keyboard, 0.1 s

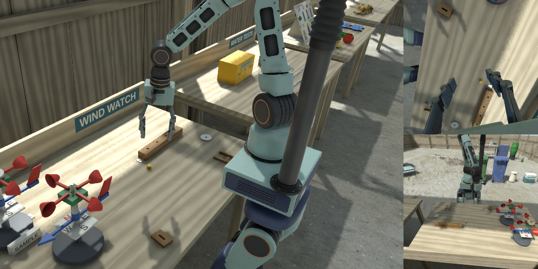R -91 680 1111, -3 100 -1, -100 -3 -2, 77. Base. Camera 919, 5 52 85, 100 -9 0

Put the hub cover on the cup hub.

> d13 f7 w24 e6 z9
